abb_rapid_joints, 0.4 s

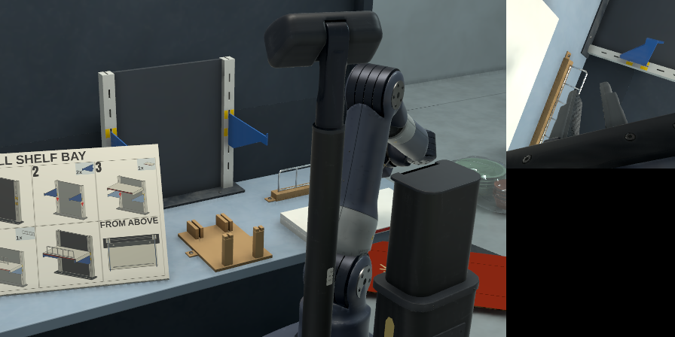R joints 69 21 100 70 75 -58, 389 -289 174, 86 28 -42, 19 59 79, 26. Torso joints 321. Camera -985 972 923, 75 -54 -38, -58 -81 2
MoveAbsJ [68.8,21.5,99.6,70.0,75.1,-57.7], vmax, fine, tool0;
g_MoveTo 25.7;
Set_torso [321.5];

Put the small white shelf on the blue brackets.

MoveAbsJ [83.6,31.8,101.5,71.0,88.0,-61.5], vmax, fine, tool0;
